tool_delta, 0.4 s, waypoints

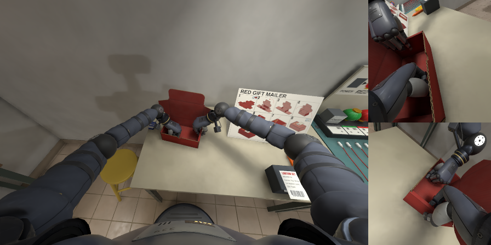R 92 612 423, 9 100 -1, -98 9 17, 3, tips 15 30 124, 16 53 126, 6 44 74, -10 40 66, -22 39 59. L -62 665 416, -10 97 -20, -99 -9 5, 0, tips 31 -59 107, 21 -42 64, 5 -40 64, -10 -37 59, -22 -37 55. Base. Head 0 50. Camera 1442, 0 77 64, 100 0 0

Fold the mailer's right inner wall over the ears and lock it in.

R534489502500499485497t501517495i503484493m500500496r500500495l501501496 L559491522501502484500t503507507i500500500m500500500r500500500l501500500 B500500500 E500500
